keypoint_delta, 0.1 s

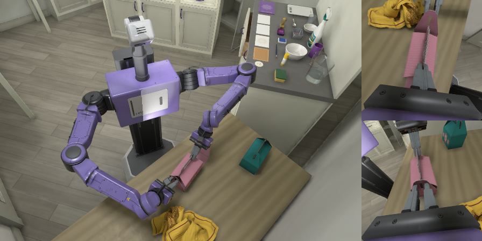R -7 966 380, 48 57 67, 81 0 -58, 16. L 90 972 514, -34 82 -47, -81 -1 58, 3. Base. Camera 1916, 2 80 60, 100 -3 0

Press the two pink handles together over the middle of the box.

R501501501500499500500499500 L500502499497500503504500498 B500500500
